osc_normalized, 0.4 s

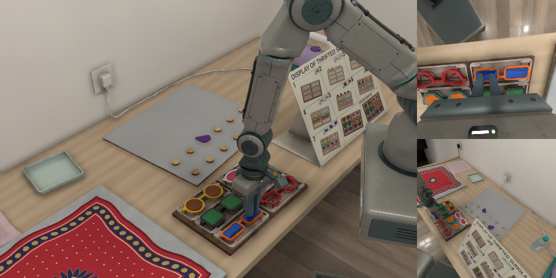R 428 109 833, 0 0 -100, 47 88 0, 13. Base. Camera 284 1004 1719, 22 -78 -59, -97 -26 -2

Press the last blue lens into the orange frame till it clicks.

[-0.001, -0.001, -0.086, 0.000, 0.000, 0.000, 0.77, 0.000, 0.000, 0.000]
